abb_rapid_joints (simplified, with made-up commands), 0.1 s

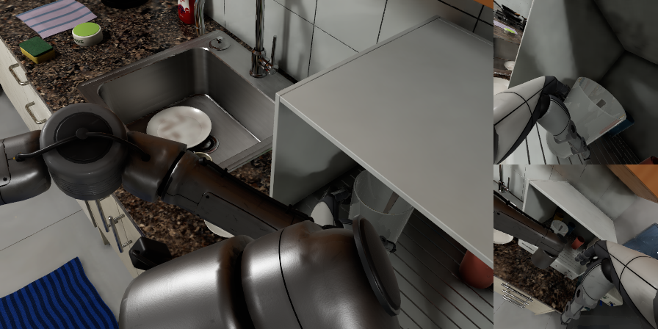R joints 76 65 -34 117 -107 104 -119, 536 -191 382, 0 0 -100, 100 0 0, 104, tips 9 -10 133, 25 112 135, 7 113 135, -11 113 131. L joints 92 9 -96 53 -151 77 2, 851 -50 182, 88 -26 -39, -28 -96 0, 104, tips 9 10 133, 25 -112 135, 6 -113 135, -11 -113 131. Torso joints 825. Camera 372 -318 842, 42 54 -73, 80 -61 0
T_ROB_R: MoveAbsJ [75.7,64.5,-34.0,117.3,-106.5,103.5,-119.0], v10, fine, tool0;
T_ROB_R: g_MoveTo 103.7;
T_ROB_R: Set_thumb [8.8,-9.9,133.1];
T_ROB_R: Set_index [24.9,112.2,134.9];
T_ROB_R: Set_middle [6.5,112.7,135.3];
T_ROB_R: Set_ring [-11.4,113.1,131.4];
T_ROB_L: MoveAbsJ [92.1,9.2,-96.4,53.4,-151.0,77.2,1.9], v10, fine, tool0;
T_ROB_L: g_MoveTo 103.7;
T_ROB_L: Set_thumb [8.8,9.9,133.1];
T_ROB_L: Set_index [24.9,-112.4,134.9];
T_ROB_L: Set_middle [6.5,-112.6,135.3];
T_ROB_L: Set_ring [-11.4,-113.2,131.3];
Set_torso [825.0];

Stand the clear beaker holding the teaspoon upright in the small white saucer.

T_ROB_R: MoveAbsJ [76.0,64.5,-33.9,117.0,-106.3,103.7,-119.2], v20, fine, tool0;
T_ROB_L: MoveAbsJ [92.2,9.2,-96.1,53.1,-150.8,76.8,1.4], v30, fine, tool0;
T_ROB_L: Set_middle [6.5,-112.5,135.3];
Set_torso [821.5];
